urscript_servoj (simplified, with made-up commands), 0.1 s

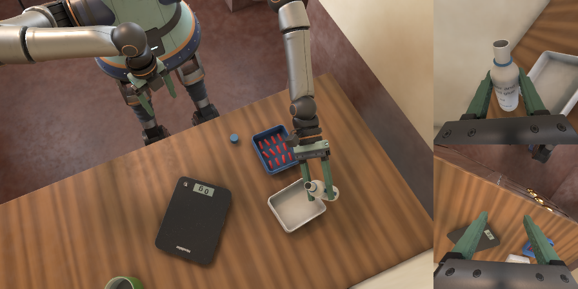R joints 131 20 -105 100 -57 81 -126, 387 -36 201, 9 4 -99, -34 94 0, 67. L joints 108 26 -146 62 151 10 121, 767 249 119, 91 -20 -35, -39 -68 -62, 41. Torso joints 335. Camera 860 -26 937, -38 10 -92, 39 92 -6
right: servoj([2.2832, 0.3434, -1.8407, 1.7498, -0.9938, 1.4074, -2.1979])
right: rq_move(42)
left: servoj([1.8904, 0.4508, -2.5568, 1.0888, 2.6382, 0.1733, 2.1182])
left: rq_move(124)
set_torso([0.335])

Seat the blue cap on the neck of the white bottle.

right: servoj([2.2019, 0.2479, -1.8469, 1.6663, -1.0639, 1.3343, -2.2893])
right: rq_move(52)
left: servoj([1.8168, 0.3996, -2.5623, 0.9432, 2.7650, 0.1589, 1.9279])
left: rq_move(143)
